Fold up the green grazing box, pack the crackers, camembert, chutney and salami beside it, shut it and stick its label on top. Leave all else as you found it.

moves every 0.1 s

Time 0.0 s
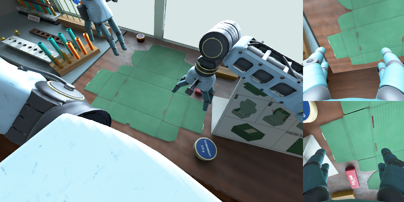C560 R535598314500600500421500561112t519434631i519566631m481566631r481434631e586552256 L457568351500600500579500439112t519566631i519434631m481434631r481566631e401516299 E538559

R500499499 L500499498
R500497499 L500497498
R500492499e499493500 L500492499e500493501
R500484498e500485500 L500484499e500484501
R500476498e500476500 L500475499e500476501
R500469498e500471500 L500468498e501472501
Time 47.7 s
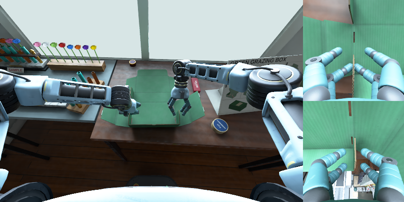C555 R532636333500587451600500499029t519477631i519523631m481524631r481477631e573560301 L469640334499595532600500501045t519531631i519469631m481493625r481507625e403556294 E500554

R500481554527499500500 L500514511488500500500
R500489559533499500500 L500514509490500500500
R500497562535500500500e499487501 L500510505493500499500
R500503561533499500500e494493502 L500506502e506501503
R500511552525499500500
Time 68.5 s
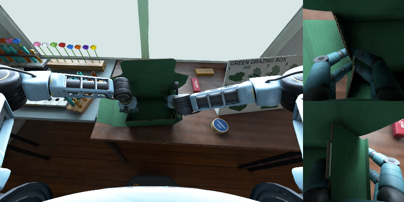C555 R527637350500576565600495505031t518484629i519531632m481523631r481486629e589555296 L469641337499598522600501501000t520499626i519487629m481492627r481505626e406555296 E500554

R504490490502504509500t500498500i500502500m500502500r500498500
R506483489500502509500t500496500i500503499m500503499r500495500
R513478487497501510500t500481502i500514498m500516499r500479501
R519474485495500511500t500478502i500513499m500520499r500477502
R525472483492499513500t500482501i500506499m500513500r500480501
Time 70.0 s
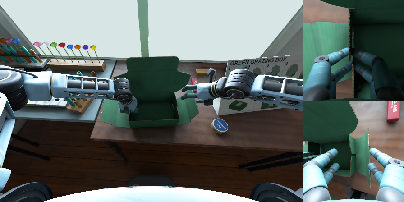C555 R544613338467582546593536504065t518460631i519541631m481541631r481458631e618546265 L469642337499598521600501501000t519500626i519487629m481493628r481505627e406556296 E500554

hold
hold
hold
Lt500481486i499535474m499531476r499470476
R498500499e498497503 L499500499
Re497496504 L498500499
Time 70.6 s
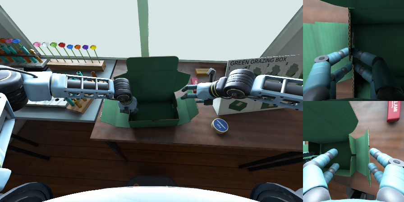C555 R543613338467582546593536504065t518460631i519541631m481541631r481458631e618546265 L469642337499598521600501501000t519500626i519487629m481493627r481505627e406556296 E500554

hold
L499500499
hold
hold
R509498499498499506500t500512500i500488500m500488500r500512500
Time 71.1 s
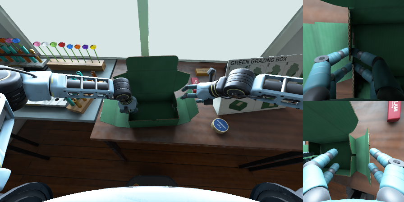C555 R543613338467582546593536504065t518460631i519541631m481541631r481458631e618545265 L468642337499598521600501501000t519500626i519487629m481493627r481505627e406556296 E500554

R521497498495497512500 L499501499
R536497498493495520500t500512500i500488500m500488500r500512500 L499502499
R544499499492495525500t500503500i500492500m500492500r500508500 L500503498i499535474m499531477r499470476
R547507500494495529500t500508499i500487497m500487498r500513498
R544519501496497530500t500504500i500495499m500496500r500504500 L500503499
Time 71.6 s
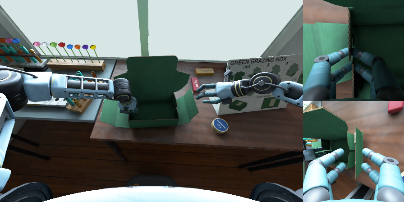C555 R558614337440572534577563504032t518475630i519523630m481524630r481476630e622551253 L468643337499598521600501501000t519500626i519487629m481493627r481505627e406556296 E500554

R530533502499499526500t500502500r500502500 L499503499
R514542502500500520500t500511497i500482495m500483495r500517495 L499504499
R499545500500500512500t500500501i500501500m500499500r500500501 L499504499
R492541499500500507500t500508498i500489497m500488497r500512497
R490534499500501504500t500495501i500509502m500508502r500493502 Li499535474m499530477r499470476
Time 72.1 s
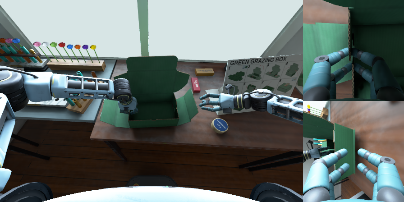C555 R562630338424556533560580504017t518482630i519515629m481515629r481485629e621557257 L468643337499598521600501501000t519500626i519487629m481493627r481505626e406556296 E500554

R491526499500501503500t500497501i500507502 Lt500481486i499535474m499530477r499470476
R493516499m500508502r500492502 Li499535474m499530477r499470476
Rt500498501 Li499535474m499530477r499470476
Li499535474m499530477r499470476
Li499535474m499530477r499470476
Li499535474m499530477r499470476
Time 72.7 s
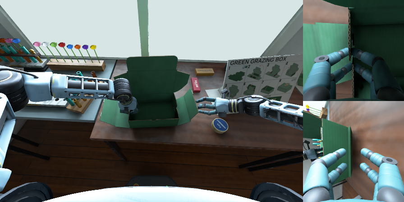C555 R560636338423555533559581503030t518477631i519523631m481523631r481477631e620560260 L468643337499598521600501501000t520500626i519487629m481493627r481505626e406556296 E500554

Li499535474m499530478r499470476
Li499535474m499530478r499470476
Li499535474m499530478r499471476
R499499500 Li499535474m499530478r499470476
Li499535474m499530478r499471476
Li499535474m499530478r499471476
R499499500 Li499535474m499530478r499471476
Li499535474m498530478r499471477
Li498535474m498530478r499471477
Li498535474m498530478r499471477
Li498535474m498530478r498471477
Re500507497 Li498535474m498530478r498471477
Re500511495 Li498535474m498530478r498471477
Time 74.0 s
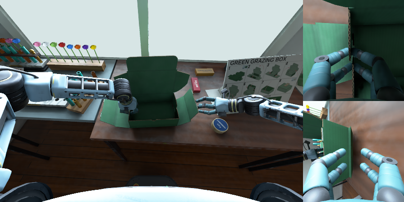C555 R560636338423554533559581503030t518477631i519523631m481523631r481477631e620561260 L468643337499598521600501501000t520500626i519487629m481493627r481505626e406556296 E500554

Re500516492 Li498535474m498530478r498471477
Re500516492 Li498535474m498530478r498471477
Re500515491 Li498535474m498530479r498471477
R499499500e500514491 Li498535474m498530479r498471477
Re499515492 Li498535474m498530479r498471477
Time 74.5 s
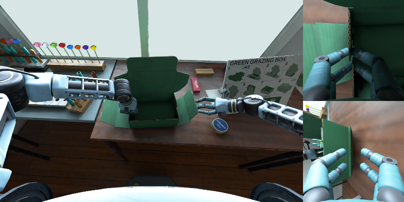C555 R560636338423555533559581503030t518477631i519523631m481523631r481477631e620567256 L468644337499598521600501501000t520500626i519487629m481493627r481505626e406557296 E500554

Re498517492 Li498535474m498530479r498471477
R488498502500500503500 Li498535474m498530479r498471477
R474496506500501507500e493520502 Li498535474m498530479r498471477
R459492511499498508500 Li498535474m498530479r498471477
R450488514496495508500 L499503499i498535474m498530479r498471477
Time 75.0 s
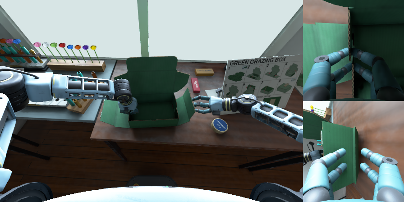C555 R551635340419550532553585503030t518477631i519523631m481523631r481477631e618574256 L468643337499598521600501501000t520500626i519487629m481493627r481505626e406557297 E500554

R449488515495491505500 L499502499i498535474m498530479r498471477
R452493515494490503500 L499501499i498535474m498530479r498471477
R459499511494490499500 Li498535474m498530479r498471477
R467503505495492496500 Li498535474m498530479r498471477
R474504501497495490500 Li498536474m498530479r498471477
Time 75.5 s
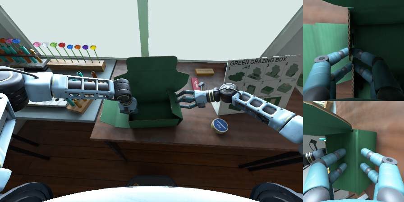C555 R534633345416551516552585502030t518477631i519523631m481523631r481477631e610580268 L468643337499598521600501501000t520500626i519487629m481493627r481505626e406556296 E500554

R479506499499498482500 Li498536474m498530479r498471477
R484507498504503474500 Li498536474m498530479r498471477
R487509496509508467500 Li498535474m498530479r498471477
R488511495515510465500 Li498535474m498530479r498471477
R489513496517510465500 Li498536474m498530479r498471477
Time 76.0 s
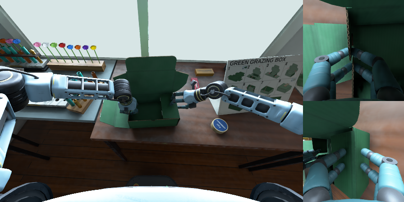C555 R529636345443578528581558504030t518477631i519523631m481524631r481470631e609573274 L468644337499598521600501501000t520500626i519487629m481493627r481505626e406557297 E500554

R491514497515508473500r500506500 Lt500480486i498536474m498530479r498471477
Rr500509500 Li498536474m498530479r498471477
Rr500508500 Li498536474m498530479r498471477
R499502500502501497500m500497500 Li498536474m498530479r498471477
Rm500496500 Li498536474m498530479r498471477
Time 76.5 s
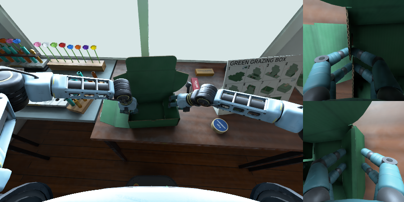C555 R528640344461583539591541504030t518477631i519523631m481525631r481476632e607571278 L468643337499598521600501501000t520500626i519487629m481493627r481505626e406556297 E500554

Rr500505499 Lt500480485i498536474m498530479r498471477
Rm500496500r500505499 Li498536474m498530479r498471477
Rm500495500 Li498536474m498530479r498471477
Li498535474m498530479r498471477
R498507499503501492500 Li498536474m498530479r498471477
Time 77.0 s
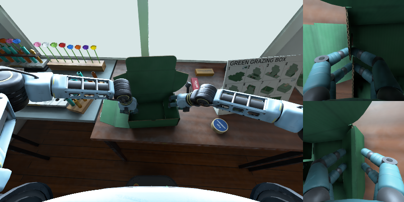C555 R528640345462584539592540504030t518477631i519523631m481525632r481477631e607571278 L468643337499598521600501501000t521500626i519487629m481493627r481505626e406556296 E500554

R497513498507502481500m500495499 Li498536474m498530479r498471477
R497517498511503474500m500495499 Li498536474m498530479r498471477
R498518499513503473500m500495499r500504499 Li498536474m498530479r498471477
R500518500517503477500 Li498536474m498530479r498471477
R500517499520502482500e482517508 Li498535474m498530479r498471477
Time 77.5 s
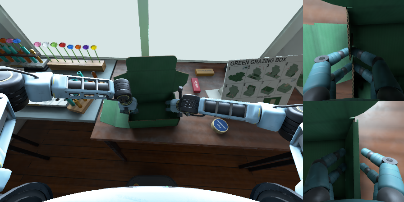C555 R528646345491583554600508505030t518477631i519523631m481520631r481477631e600576283 L469643337499598521600501501000t521500626i519487629m481493627r481505626e407556296 E500554

R492514497519501490500m500498499e480495519 Li498535474m498530479r498471477
R496511497515500495500m500501500r500504499e475464533 Lt499480485i498536474m498530479r498471477
R503506499510500498500e478455532 Li498536474m498530479r498471477
R508504500i500499500e486467520 Li498536474m498530479r498471477
Ri500498500m500497499e493486508 Li498536474m498529479r498471477
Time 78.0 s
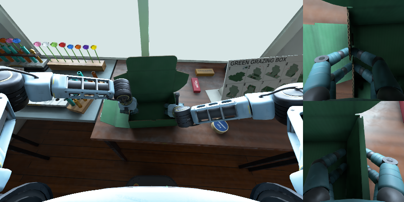C555 R527648345496574568600500505031t518477631i519524631m481524631r481478631e592566293 L469643337499598521600501501000t520500626i519487629m481493627r481505626e407556296 E500554

Rr500502499 Li498536474m498529479r498471477
R506504500501500500500i500499500 Li498536474m498529480r498471477
Li498536474m498529480r498471477
Li498536474m498529480r498471477
Rr500503500 Li498536474m498529480r498471477
R504502500501499501500t500505500i500495500m500500501r500500501 Li498536474m498529480r498471477
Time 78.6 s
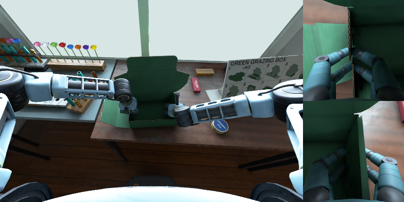C555 R528648345498574567600499504030t518477631i519523631m481522631r481477630e591565294 L469643337499598521600501501000t520500626i519487629m481493627r481505626e407556296 E500554

R504500501497499501500m500501500r500499500 Li498536474m498529480r498471477
R504497501492499501500t500505500i500495500r500499500 Li498536474m498529480r498471477
R504496501488499500500t500505500i500501500 Li498536474m498529480r498471477
R504496501486499500500t500503500i500501500 Li498536474m498529480r498471477
R503497501488499500500t500510496i500485494m500485495r500516495 Li498536474m498529480r498471477
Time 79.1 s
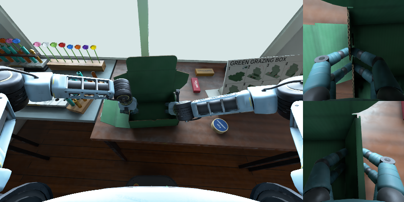C555 R528647345498581558600499504023t518482632i519521631m481523631r481474631e591561294 L469643337499598521600501501000t520500626i519487629m481493627r481505626e406556296 E500554

R503498500491500501500t500522489i500467483m500468485r500534485 Li498536474m498529480r498471477
Rt500530481i500457470m500457472r500544473 Li498536474m498529480r498471477
Rt500526484i500463475m500465477r500534479 Li498536474m498529480r498471478
R499500499499500500500t500525485m500469479r500527483 Li498536474m498529480r498471478
Rt501524486 Li498536474m498529480r498471478
